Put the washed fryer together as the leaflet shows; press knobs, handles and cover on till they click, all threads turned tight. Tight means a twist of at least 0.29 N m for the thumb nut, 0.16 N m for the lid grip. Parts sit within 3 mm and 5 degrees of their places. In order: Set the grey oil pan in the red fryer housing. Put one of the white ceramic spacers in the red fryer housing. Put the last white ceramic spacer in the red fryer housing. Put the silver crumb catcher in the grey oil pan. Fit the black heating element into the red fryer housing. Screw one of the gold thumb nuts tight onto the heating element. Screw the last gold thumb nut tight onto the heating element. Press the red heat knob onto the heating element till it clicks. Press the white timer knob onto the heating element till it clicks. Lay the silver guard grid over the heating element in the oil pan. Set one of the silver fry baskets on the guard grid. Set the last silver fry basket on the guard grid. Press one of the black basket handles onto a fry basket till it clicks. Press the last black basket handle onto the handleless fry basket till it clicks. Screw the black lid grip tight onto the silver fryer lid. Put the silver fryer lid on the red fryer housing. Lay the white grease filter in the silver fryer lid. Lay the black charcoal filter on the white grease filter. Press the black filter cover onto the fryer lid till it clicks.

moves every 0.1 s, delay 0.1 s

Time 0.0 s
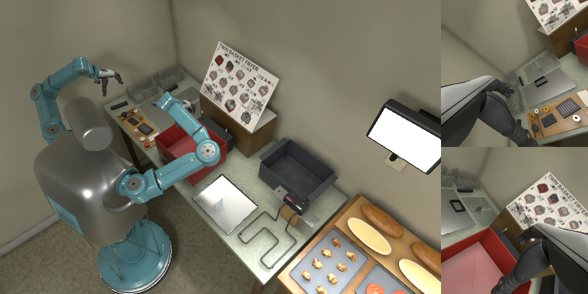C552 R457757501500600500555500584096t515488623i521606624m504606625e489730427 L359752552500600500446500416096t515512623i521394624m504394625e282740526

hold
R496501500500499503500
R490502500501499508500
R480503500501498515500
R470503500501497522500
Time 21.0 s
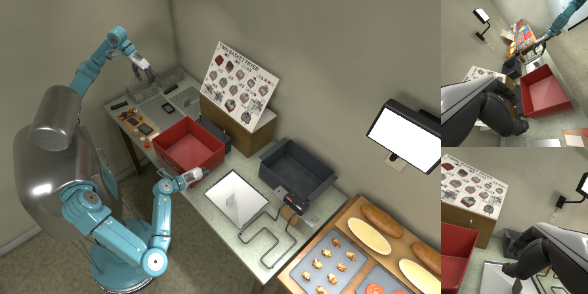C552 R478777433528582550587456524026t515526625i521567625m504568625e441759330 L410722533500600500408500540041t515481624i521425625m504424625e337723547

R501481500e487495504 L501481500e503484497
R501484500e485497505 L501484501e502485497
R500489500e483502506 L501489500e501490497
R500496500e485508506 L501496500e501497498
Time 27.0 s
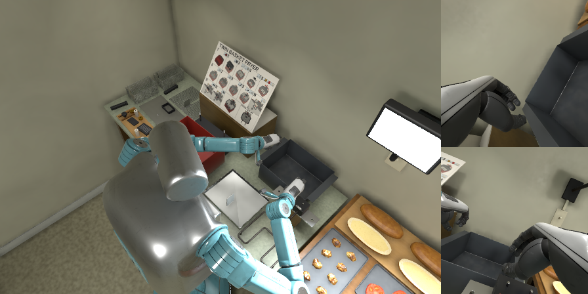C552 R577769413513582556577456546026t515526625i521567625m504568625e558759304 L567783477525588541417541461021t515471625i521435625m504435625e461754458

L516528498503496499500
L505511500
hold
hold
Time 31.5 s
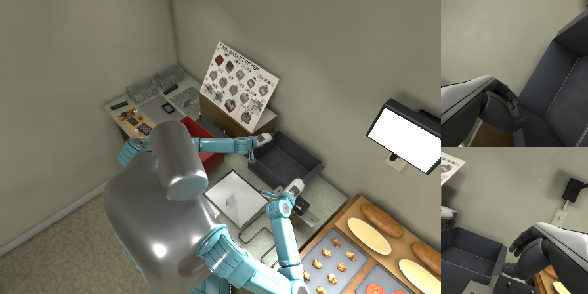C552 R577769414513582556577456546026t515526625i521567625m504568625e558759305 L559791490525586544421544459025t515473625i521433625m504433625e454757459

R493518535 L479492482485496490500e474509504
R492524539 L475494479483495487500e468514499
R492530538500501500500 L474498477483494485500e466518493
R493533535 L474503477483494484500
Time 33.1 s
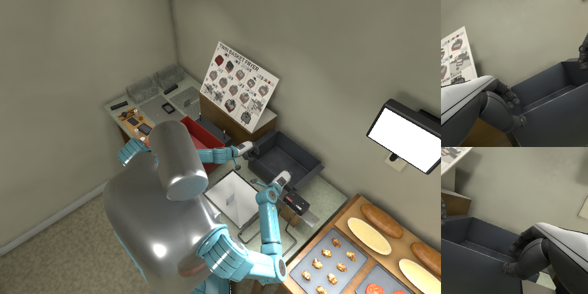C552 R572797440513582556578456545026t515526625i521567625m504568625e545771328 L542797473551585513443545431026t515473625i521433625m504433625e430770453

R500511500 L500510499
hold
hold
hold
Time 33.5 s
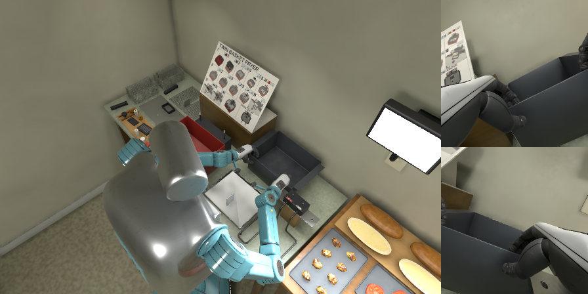C552 R572802440513582556578456545026t515526625i521567625m504568625e544772329 L542802473551585513443545432026t515473625i521433625m504433625e430772451

hold
hold
R499500500
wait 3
Rt500506500i500496500m500495500 Lt500494500i500505500m500505500
hold
Rt500506500i500496500m500495500 Lt500494500i500505500
Rt500505500i500496500m500495500 Lt500494500i500505500m500505500
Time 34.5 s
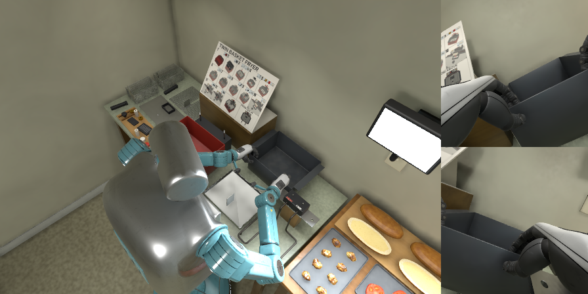C552 R572802440513582556578456545018t515531625i521564625m504563625e544772329 L542802473551585513443545432017t516469625i521437625m504437625e430772451

Rt500505500i500496500m500495500 Lt500495500i500505500m500505500
Rt500505500i500496500m500495500 Lt499495500i500505500m500505500
Rt500501500i500495500m500495500 Lt499499500i500506500m500505500
Ri500495500m500495500 Lt500500499i500505500m500505500
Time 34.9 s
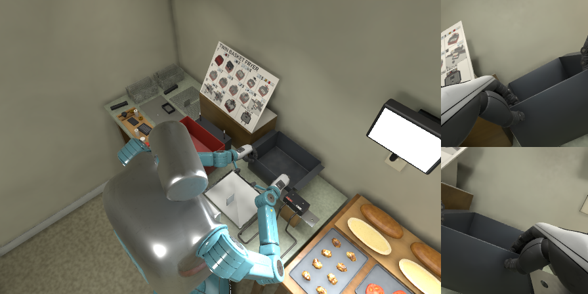C552 R572802440513582556578456545009t515535625i521559625m504558625e544772329 L542802473551585513443545432007t515464625i521442626m504442625e430772451

Ri500495500m500495500 Li500506500m500505500
Ri500495500m500495500 Lm500505500
Ri500495500 Lt502480493i499512494m500505497
Rt500510497i500496498m500498498 Lt505461481i498525486m500510493
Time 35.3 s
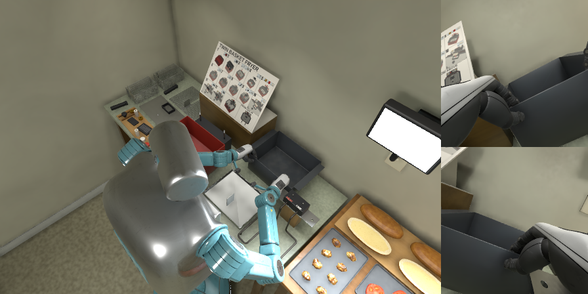C552 R572802440513582556578456545004t515534625i521553626m504552626e544772329 L543801473551585513443545432003t515465624i521446626m504448626e430772451

Rt500511497 Lt508450467i497532478m501514490
Rt501514496i500495497m500497498 Lt508453468i498531480m501515490
R500499499501500499500i499494498m501495498 L500499501502500498500m502516490
R500498499502500498500t501512496i499493498 L500498501503500496500t508455469i497532479
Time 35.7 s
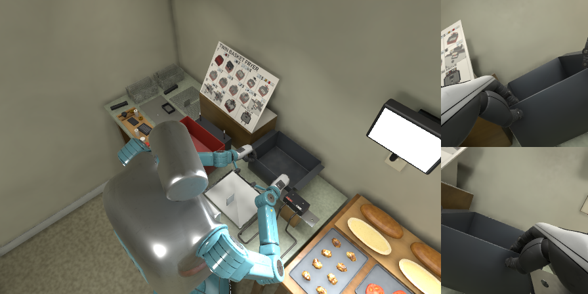C552 R572802440513582556578456545000t515537624i521553625m504553625e544772329 L542802473551585513442545432000t515459623i521448625m504447624e430772451

R500497499504500496500t501513496i499492497m501494497 L499497500504500495500
R499495499504500495500t501514495i499491496m500493497 L499495500505499495500
R499493499504500496500 L499492499504499495500e496502497
R500489499503500497500t501516495i499490496 L499489499503500496500e497500500
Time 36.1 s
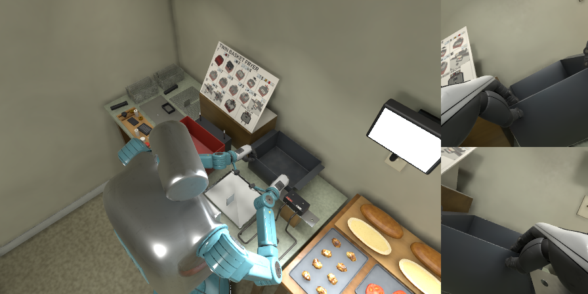C552 R572801440517579559575450543000t515538624i520553625m504552625e542774327 L542801473555582517445551434000t516460623i521448625m505447625e429773449

R500486499502500498500t502517494i500489496 L499486500503500497500e498499501
R500483500t502518493i500488495 L500484500
R500484499 L499485500
Rt502520492i499486494m501493496
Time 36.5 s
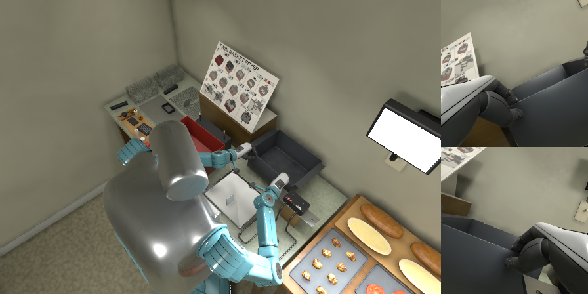C552 R572796440519577561574448543000t516538624i521554625m504552626e542773327 L542796473557580518446553434000t516459623i521447625m505447625e428772450

hold
Rt502522491i499485493m501492495 L500498500
L500498500
R500496499t502524490i498484493m500491495 L500496500
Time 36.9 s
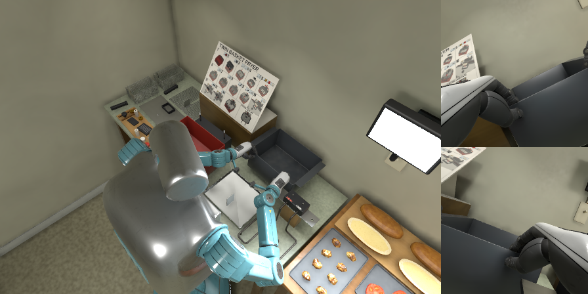C552 R572794440518577561574449543000t516538624i523553625m505551625e543773327 L542794473557580518446553434000t516459623i521447625m505447625e428772451

R500494499 L501495499
R502490498501500498500t501526489i495484492 L503490498502500498500
R504484498t500527488i493483492 L505484496
R505477496t500528487i493482491m500491495 L506477494t507456470m501517489
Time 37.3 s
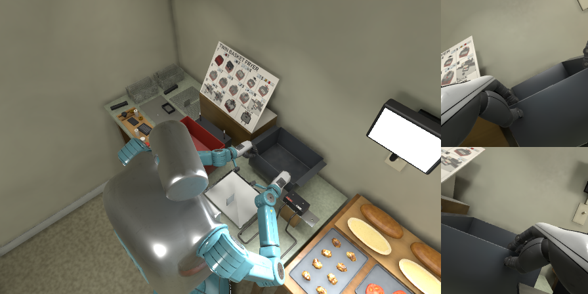C552 R573792439519577561574448543000t518537625i526552625m505551625e544772326 L543792473557580518446553435000t516459623i521447625m505447625e429772451

R506471493 L506471492502499498500
R505465491502500499500t504529487i499480490m501489494e517489493 L504465492
R504459492e519487496 L501460494502499498500e509493509
R502456494501499499500t505531485i500479489e517487500 L500456496e510490511
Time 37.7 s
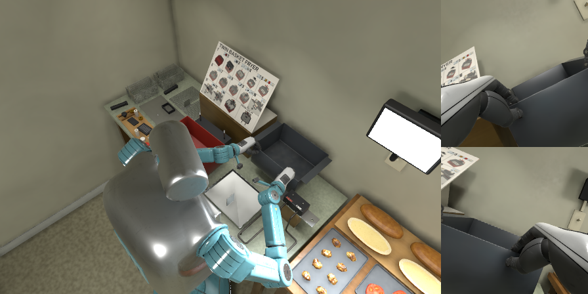C552 R575779437519576562574447542000t515538624i520553625m505551626e549769324 L546779470557580519447554435000t516459623i521447625m503447625e433770452

R501454496e515487504 L499455497502499498500e512490510
R501454497t504533484i498478489m498488493e514486507 L500455498e514490509
R502455496e514486508 L501455497e516488509
R498457492501501498500t505534482i497477488m499487492e512487506 L498457494502500498500
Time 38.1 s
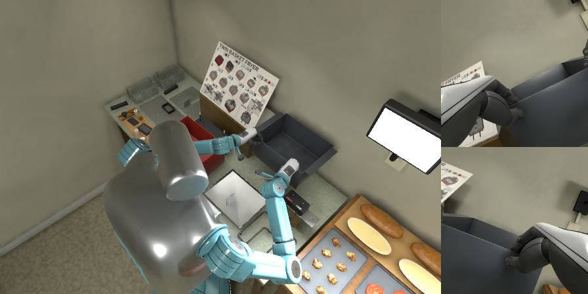C552 R576761436518576562573447543000t516538624i522553625m504551625e556763326 L546761469558579520447554435000t516459623i521447625m503447625e438766457

R491461485502502498500e509490501 L492461488502500497500
R485469479t505535481i497476487e505495496 L485470481
R481480476 L480481477502500498500
R481490477t504537480i497475486m497486491 L480490478502500498500
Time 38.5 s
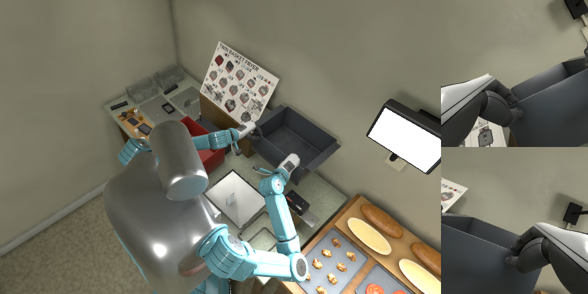C552 R572746429520576562573446542000t517539624i522553625m508551625e560759327 L542746463559578520448556435000t516459623i521447625m503447625e443762460

R483495480502500499500 L483496481502500498500
R488497485t505538478i497474485m498485490 L487498486
R493498490501501499500 L491498491
R497498494t506539477i497473484 L495499496
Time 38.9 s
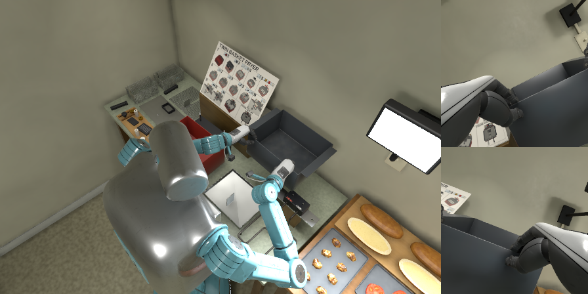C552 R565745422520575563573446542000t516539624i521553625m504551625e559761322 L536745455560578520448556436000t516459623i521447625m503447625e441764458

Rt506540476i497472484 L498500499
R500499499
Rt507541475i497471483m502484490
Rt507542474
Ri497470482m502483489 B496501501
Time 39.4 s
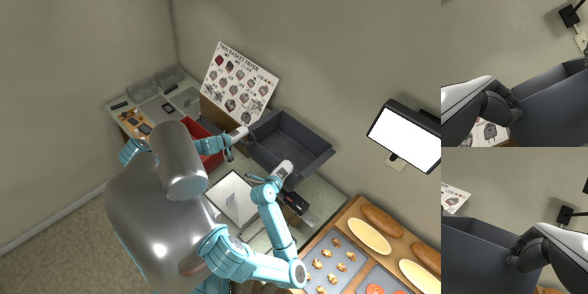C552 R564745421520575563573446541000t516539624i521553625m503551625e559761322 L535745454559578520448556436000t516459623i521447625m503447625e441765457

Rt507543473 B485503502
Rt507544472i497469481m501482488 B470505504
B456506506
Rt508545470i497468480 B447507507
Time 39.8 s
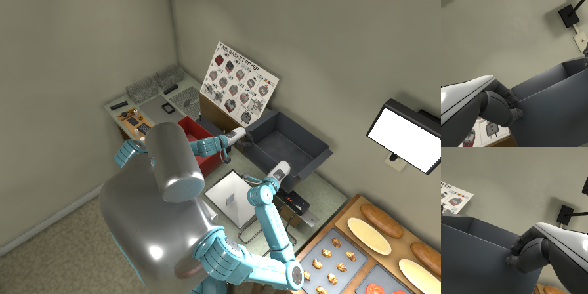C552 R559745419520575563573446542000t516539624i521553625m504551625e554761319 L530745452559578520448556436000t516459623i521447625m503447625e435765454

Lt506456470m502518488 B445508508
Rt508546469i497467479m502481488 B449508508
B458506506
B471504504
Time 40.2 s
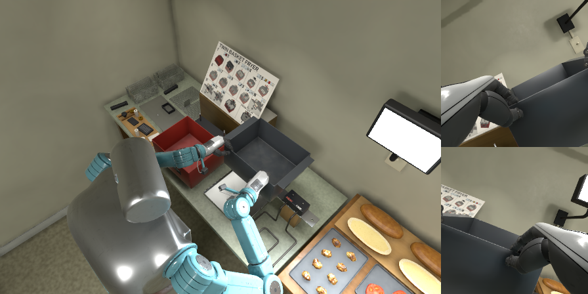C552 R537745408518575563572446544000t516540624i521553625m504551625e535761308 L507745440559578522450556435000t515459623i521447625m504447625e413765440

B487502502
B498507506
B499520518
B496535532
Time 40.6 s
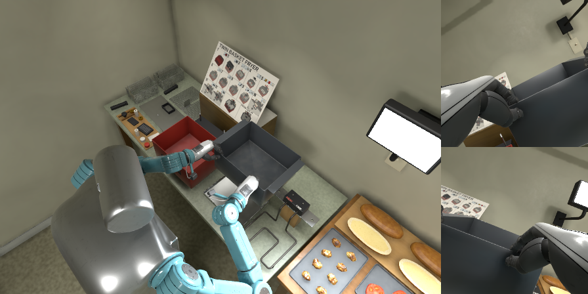C552 R530745404517575564571446544000t516540624i521553625m504551625e528761306 L499745436558578523450556434000t515459623i521447625m504447625e405765436

B492547543
B490553548
B489552548
B491546542
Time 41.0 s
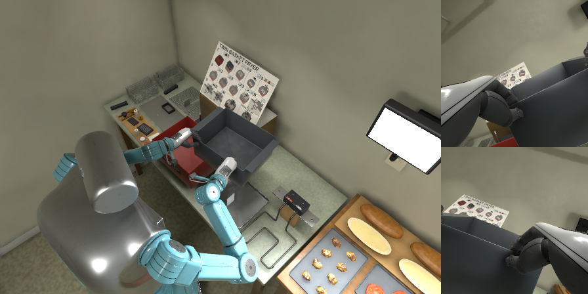C552 R505745429510575565565446553000t516540624i521553625m504551625e516761329 L471745457555578529459556428000t515459623i521447625m504447625e378765444

B493535532
R502498497m501481487 B496520519
hold
hold
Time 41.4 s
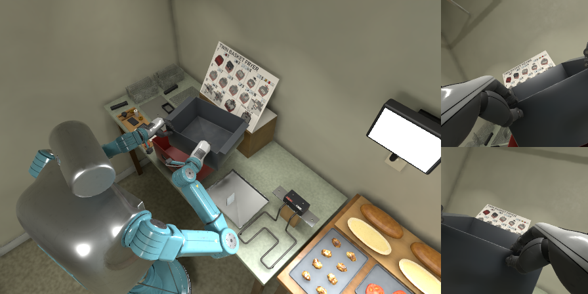C552 R481745446503575566560446559000t516540624i521553625m504551626e503761348 L444745470552578535466556424000t515459623i521447625m504447625e354765448

hold
hold
hold
hold
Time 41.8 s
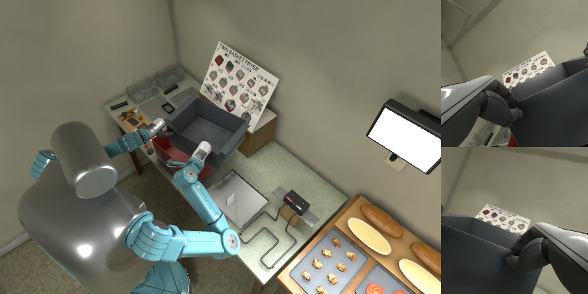C552 R483745445503575566560446559000t516540624i521553625m505551625e503761347 L446745469552578535466556425000t515459623i521447625m504447625e354765448

hold
Rm501480486
hold
hold
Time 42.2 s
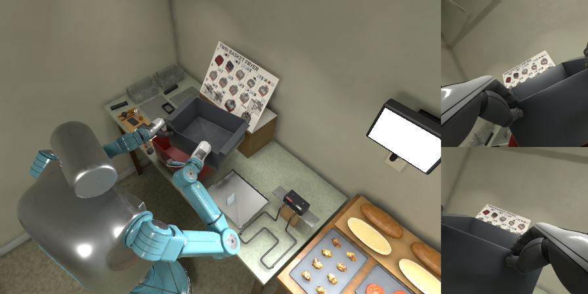C552 R483745445503575566560446559000t516540624i521553625m505551625e503761348 L446745469552578535466556425000t515459623i521447625m504447625e354765448

R497499500 L497499501501500499500
R493499502501501499500 L494499504501501499500
R486500505501503499500 L488500508502502499500
R480501508501504499500 L482502513502503498500
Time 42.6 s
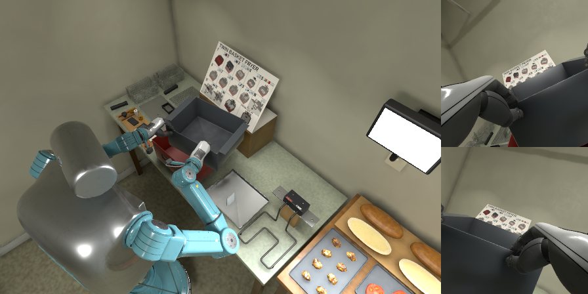C552 R481745445503575566560446559000t516540624i521553625m504551625e502761349 L445745470552578534465556424000t515459623i521447625m504447625e353765448

R473504511502505499500 L476505518502505498500
R467507513502506499500e470511528 L472509521502506498500
R462511515502507499500e466510529 L468511524503506498500
R460513516502508498500e462508528 L467514526503506498500t506457471i497534478
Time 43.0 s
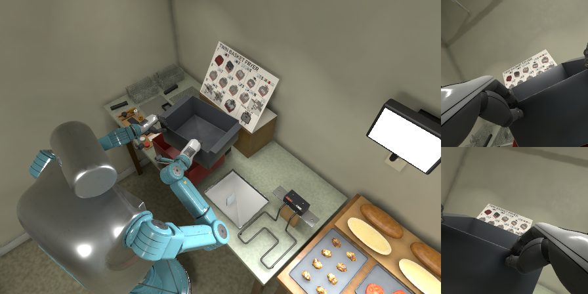C552 R471748450508575566564446555000t516540624i521553625m504551625e492766359 L436748477555578531461556427000t515459623i521447625m504447625e336762449

R461514516502507498500e462507523 L468515524502506498500
R466514514502506499500e467505518 L472515521502506498500
R474514510502505499500e474504512 L479514516502505498500
R481513507502504499500e481503507 L485513512502503499500
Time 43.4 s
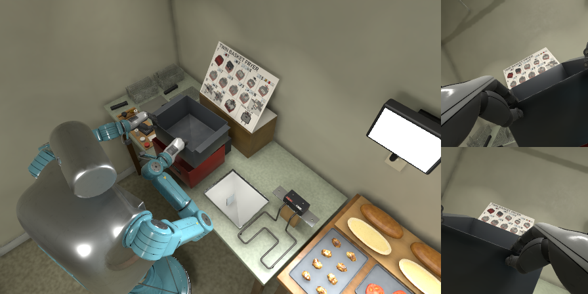C552 R455754457515574565568444548000t516540624i521553625m504551625e477769369 L423754487559577526455558432000t515459623i521447625m504447625e314753447

R488510504 L490510507
R493506502501502499500 L494506504502500498500
L498502502502500498500
hold
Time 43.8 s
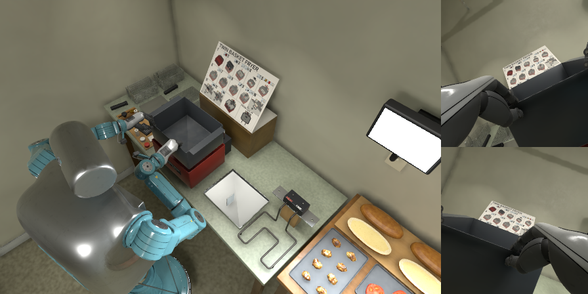C552 R450759460518574565570444545000t516539624i521553625m504551625e471770371 L418759491560576524453558434000t515459623i521447625m504447625e308749446

hold
hold
R501497500500500500500 L499497499501499500500
R501496500500499501500 L499496500500499500500
